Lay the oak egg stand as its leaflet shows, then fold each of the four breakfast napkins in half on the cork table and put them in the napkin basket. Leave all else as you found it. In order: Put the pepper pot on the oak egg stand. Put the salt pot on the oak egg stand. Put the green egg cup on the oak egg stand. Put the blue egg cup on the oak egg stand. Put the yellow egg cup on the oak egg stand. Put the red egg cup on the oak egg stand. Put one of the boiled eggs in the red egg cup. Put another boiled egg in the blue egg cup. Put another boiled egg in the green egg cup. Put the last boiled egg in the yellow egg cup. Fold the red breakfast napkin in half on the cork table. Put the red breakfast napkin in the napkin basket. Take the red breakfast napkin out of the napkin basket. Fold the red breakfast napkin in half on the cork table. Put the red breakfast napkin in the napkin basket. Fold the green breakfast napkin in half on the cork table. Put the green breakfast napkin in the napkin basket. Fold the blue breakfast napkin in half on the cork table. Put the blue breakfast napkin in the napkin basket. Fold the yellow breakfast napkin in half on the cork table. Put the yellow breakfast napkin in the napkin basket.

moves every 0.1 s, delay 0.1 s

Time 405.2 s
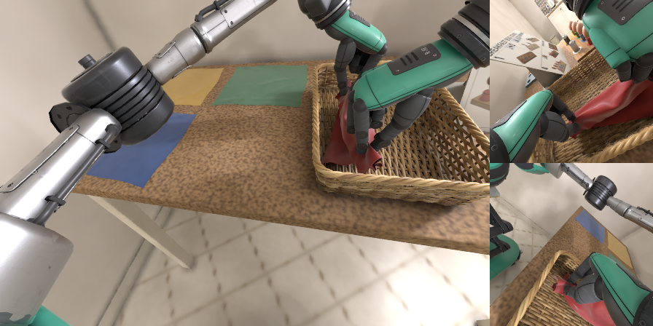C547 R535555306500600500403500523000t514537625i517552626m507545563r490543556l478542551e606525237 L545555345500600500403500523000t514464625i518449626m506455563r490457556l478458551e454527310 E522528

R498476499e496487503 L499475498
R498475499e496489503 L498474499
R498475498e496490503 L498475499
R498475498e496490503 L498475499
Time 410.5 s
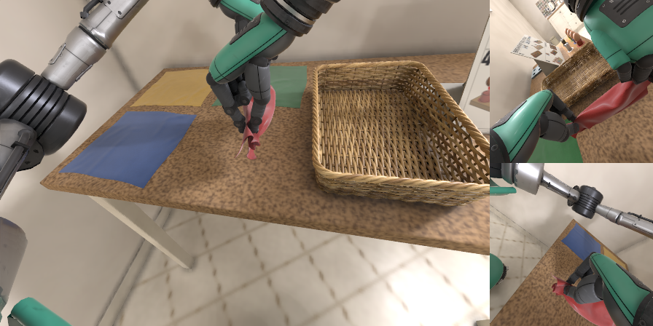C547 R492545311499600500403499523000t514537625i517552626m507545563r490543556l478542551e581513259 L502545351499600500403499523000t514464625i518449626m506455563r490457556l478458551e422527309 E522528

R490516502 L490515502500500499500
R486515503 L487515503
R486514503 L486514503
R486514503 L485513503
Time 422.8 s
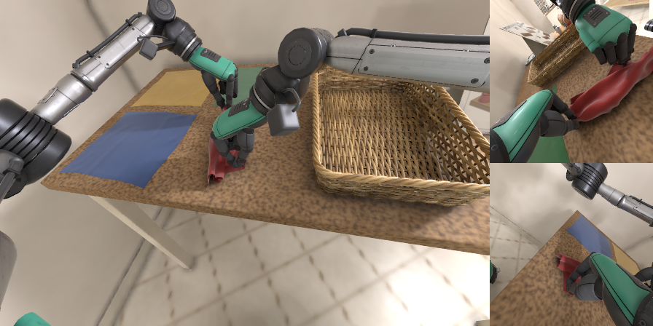C547 R484571317494600502403494523000t512546624i516553626m507545563r490543556l478542551e578526264 L477567363500600500403500523000t516460626i518446626m507455563r490457556l478458551e410536304 E522528

R512504490 L493495503
R512504490e512497493 L492495503
R511504491 L493495503
R512504491 L492495503t500482494i501517494
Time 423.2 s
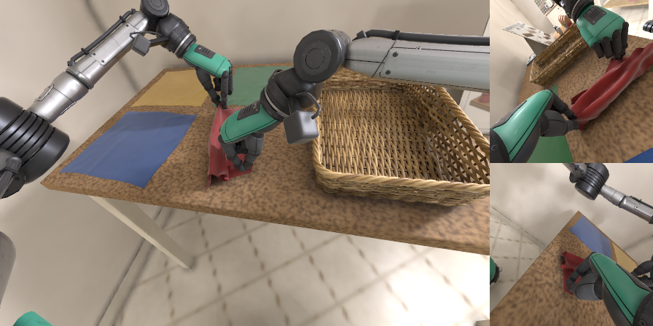C547 R488571314494600502403494523000t511547623i516553626m507545563r490543556l478542551e582525261 L474565364500600500403500523000t516460626i518446626m507455563r490457556l478458551e410535304 E522528

R512504490 L493495502
R512504490 L493495502
R512504491 L493495503
R511504492 L493496503
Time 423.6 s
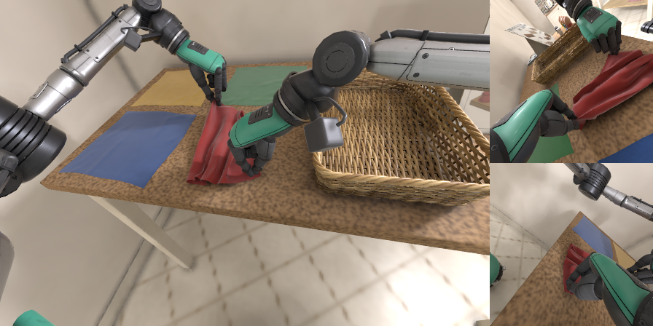C547 R492570311494600502403494523000t511547623i516553626m507545563r490543556l478542551e587525258 L471563365500600500403500523000t516460626i518446626m507455563r490457556l478458551e409534304 E522528

R509504493 L495496502
R507504494 L496497501
R506504495 L497498501
hold
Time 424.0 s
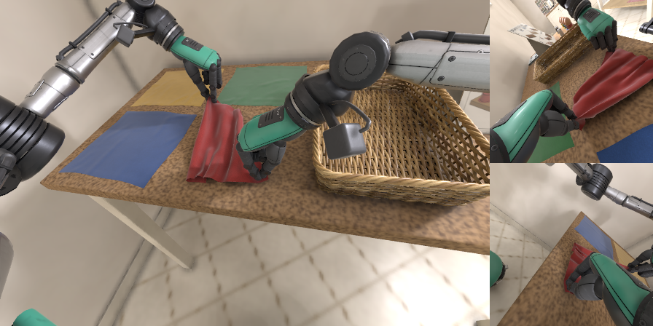C547 R495570308494600502403494523000t511547623i516553626m507545563r490543556l478542551e590525256 L468561366500600500403500523000t516460626i518446626m507455563r490457556l478458551e409534304 E522528

hold
hold
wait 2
L501500499
hold
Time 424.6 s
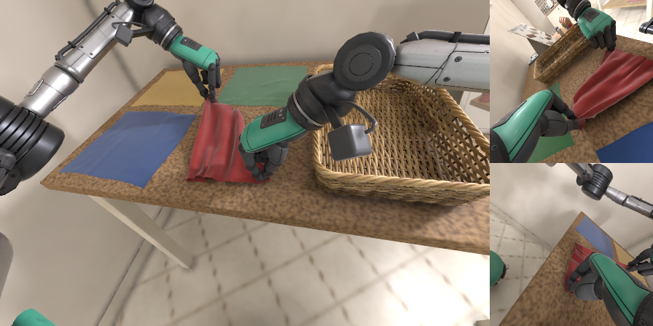C547 R496570308494600502403494523000t511547623i516553626m507545563r490543556l478542551e591526255 L468561367500600500403500523000t516460626i518446626m507455563r490457556l478458551e409533304 E522528

hold
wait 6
L501499500
hold
hold
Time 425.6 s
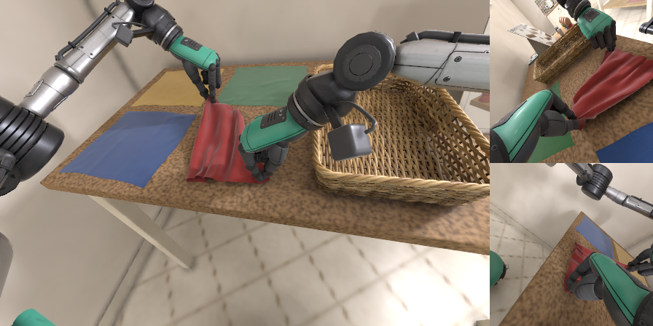C547 R496570308494600502403494523000t511547623i516553626m507545563r490543556l478542551e591526255 L468561366500600500403500523000t516460626i518446626m507455563r490457556l478458551e409534304 E522528

hold
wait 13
R501498498499500498500
R499491499499500497500
R496482501500500497500i507467480
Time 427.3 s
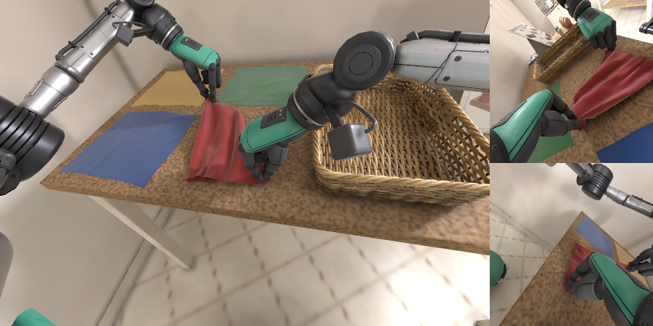C547 R496570307495600501403495523000t511547623i516553626m507545563r490543556l478542551e590525255 L468561366499600500403500523000t515460626i518446626m507455563r490457556l478458551e409534304 E522528

R494479502500500497500e491484504
R495486501
hold
R500499500
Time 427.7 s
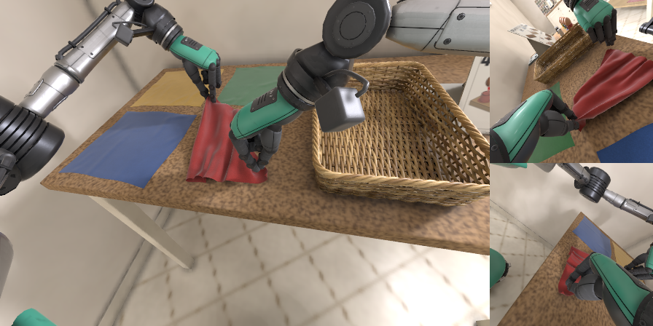C547 R494564308499600501403499523000t510547623i517552625m507545563r490543556l478542551e587520257 L468561367500600500403500523000t515460626i518446626m507455563r490457556l478458551e409534304 E522528

Rt509531483
hold
Rt508527485i506471484m500501499r500501499l500500499
Rt507519490i505479490m500501497r500501498l500501498
R499500500t506514493i503484493m500500498
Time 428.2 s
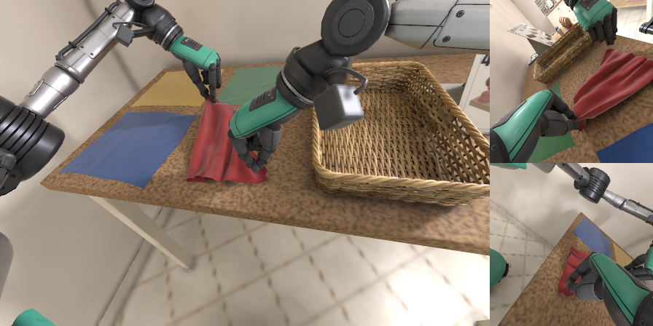C547 R494563308499600501403498523000t510546623i517552625m507546562r490544555l478542550e587520257 L468561366499600500403500523000t515460626i518446626m507455563r490457556l478458551e409534304 E522528

R489496502t505506495i503492496m500499501r500499501l500499501
R476492505499500499500t503489499i501509500m500498506r500498505l501498505
R468494507t502476500i500522502m500498508r500497507l501497506
R466498507500500499500t500475501i499523502m500499510r500498510l501498508e470493515
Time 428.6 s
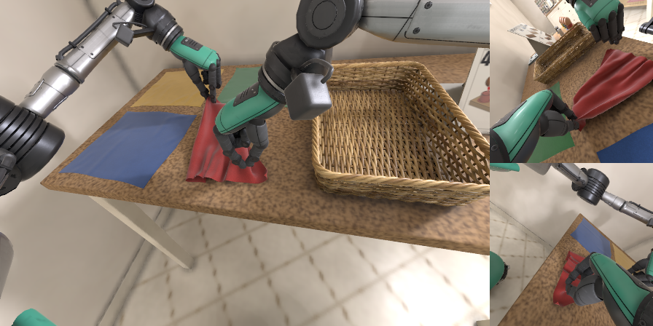C547 R487561310499600500403500523000t514540622i518555625m507544565r490542557l478541552e583519260 L468561366499600500403499523000t515460626i518446626m507455563r490457556l478458551e409534304 E522528

R466500507t500483501i498515501m500499507e470493513
R467500507t500494500i499504499m500500505
R467499507i499500499l500500502
R466500506t500501500i499499499
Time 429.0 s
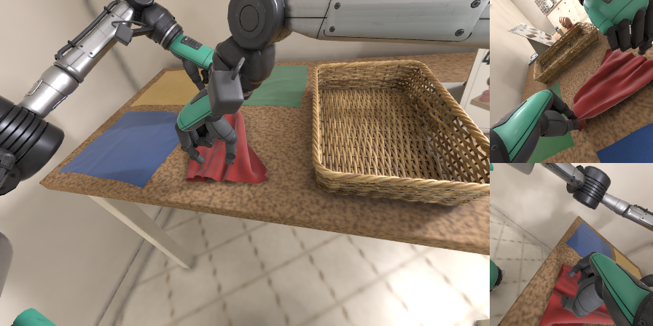C547 R473561313500600499403500523025t514519623i516574626m507543574r490541566l479539559e570517266 L468561366499600500403499523000t515460626i518446626m507455563r490457556l478458551e409533304 E522528

R467503506
R470508506t501501501e472502506
R480515504i500499500 Le498497499
R491519502
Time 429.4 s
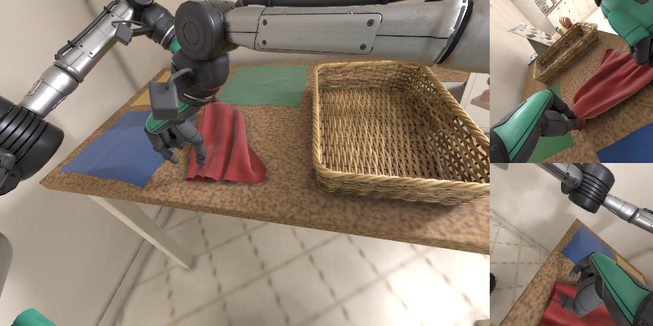C547 R459563316500600499403501523024t514520624i515574626m507543574r490541566l478539560e556517269 L468561366499600500403499523000t515460626i518446626m507455563r490457556l478458551e409533304 E522528

R498518500t501501501
R500513499t500501500
R500508500
hold
